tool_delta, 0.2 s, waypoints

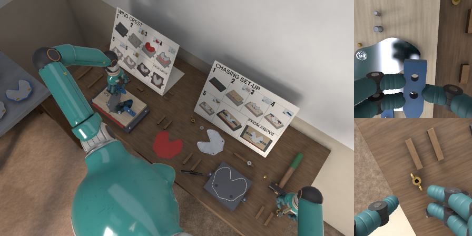R 412 1158 194, 0 100 0, -51 0 86, 34, tips 0 -26 145, 12 25 146, -12 25 146. L -308 1171 782, 1 100 -2, 67 1 74, 16, tips 0 18 128, 12 -15 130, -12 -15 130. Base. Camera 1266, -2 88 47, 100 2 0

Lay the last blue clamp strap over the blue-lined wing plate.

R500500500500500500501t500500500i500500500m500500500 L542466506501500497486t500484491i500514492m500514493 B500500500
